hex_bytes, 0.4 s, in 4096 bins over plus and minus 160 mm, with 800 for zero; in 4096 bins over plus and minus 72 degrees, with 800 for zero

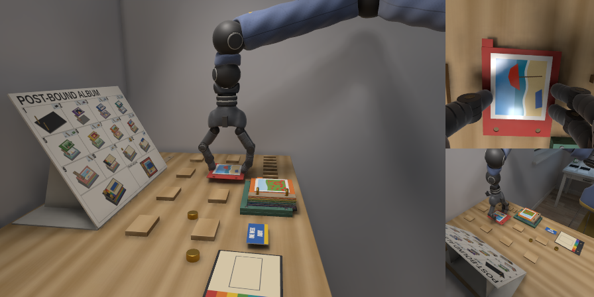R 13 260 872, 1 100 0, 99 -1 -14, 75, tips 0 -47 175, 15 50 178, -15 50 178. Base. Camera 295, 0 23 97, 100 1 0

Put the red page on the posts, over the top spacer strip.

6969526838008008009AA800800800800800800800800800800800800
